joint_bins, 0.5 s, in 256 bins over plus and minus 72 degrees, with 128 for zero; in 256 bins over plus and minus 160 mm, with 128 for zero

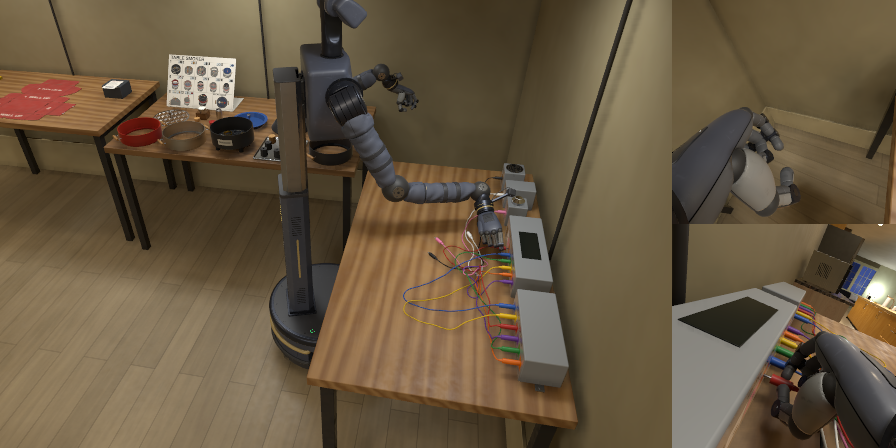R joints 25 12 -6 62 -49 -88 114, 559 -479 883, 22 -45 -87, -29 -88 38, 0, tips 18 36 106, 19 56 108, 7 45 63, -10 43 56, -22 42 51. L joints -11 35 17 128 35 -78 42, 440 351 1024, 14 -31 -94, -91 -42 0, 12, tips 17 -27 107, 17 -66 108, 6 -44 74, -10 -40 66, -21 -39 60. Torso joints 832. Base. Camera -182 -1757 2032, 11 79 -60, 99 -14 -1

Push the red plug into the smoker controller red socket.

133 128 128 120 128 130 130 0 129 129 127 129 127 127 128 128 128 128 128 127 128 128 128 128 128 128 128 128 128 128 33 128 128 128 128 128 128 128 128 128 128 128 128 128 128 128 128 128 128 128
